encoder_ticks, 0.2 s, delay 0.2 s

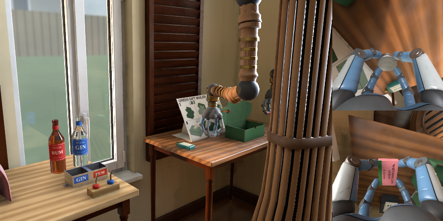R joints -10 7 29 90 -4 -96 -96, 572 -375 137, 0 0 -100, 23 97 0, 73, tips 0 -46 178, 48 3 178, 3 46 178, -47 -2 178. L joints -9 -12 3 99 0 -87 43, 444 207 66, 1 0 -100, -80 -60 -1, 51, tips 0 35 178, 35 0 178, 0 -36 178, -35 0 178. Torso joints 677. Base. Camera -1234 1175 623, 91 -36 -21, -36 -93 1
1931,2132,2376,3072,2007,951,959,73,0,-46,178,48,3,178,3,46,178,-47,-2,178,1949,1915,2077,3177,2052,1056,2535,51,0,35,178,35,0,178,0,-36,178,-35,0,178,677,0,0,2048

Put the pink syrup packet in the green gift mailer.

1931,2133,2376,3070,2006,951,959,57,0,-38,176,35,-8,173,-8,36,175,-36,7,174,1926,1899,1972,3247,2030,998,2770,36,0,26,174,23,0,173,0,-22,172,-24,0,173,677,0,0,2048
